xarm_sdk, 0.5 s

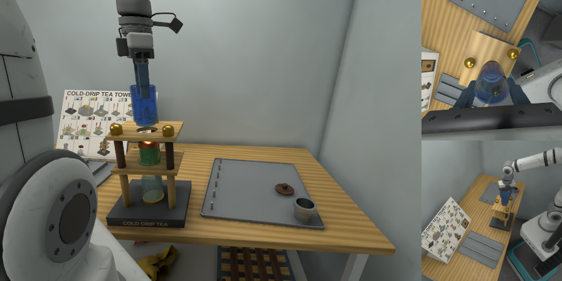R 343 243 335, 0 0 -100, -40 -91 0, 59. Base. Camera 67 -223 414, 69 62 -37, 67 -74 2
arm.set_servo_cartesian([342.5, 242.7, 334.7, -180.0, -0.2, -23.9])
arm.set_gripper_position(455)
base.move(0.0, 0.0, 0.0)

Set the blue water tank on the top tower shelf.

arm.set_servo_cartesian([342.5, 242.4, 309.0, -179.9, -0.2, -23.9])
arm.set_gripper_position(379)
base.move(-0.1, 0.0, 0.0)
